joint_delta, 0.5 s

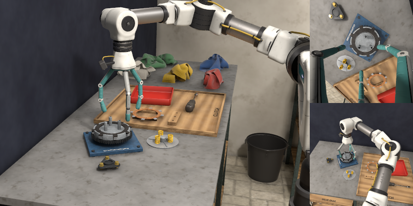R joints 115 19 -105 69 -71 89 -71, 631 -19 112, -1 0 -100, 47 -88 -1, 116, tips 0 -65 199, 56 32 200, -55 32 200. Torso joints 258. Base. Camera 274 1241 609, 18 -92 -34, -98 -20 2

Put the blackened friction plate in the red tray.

R484452500392495508443502t500499500i501500500m499500500 B500500500
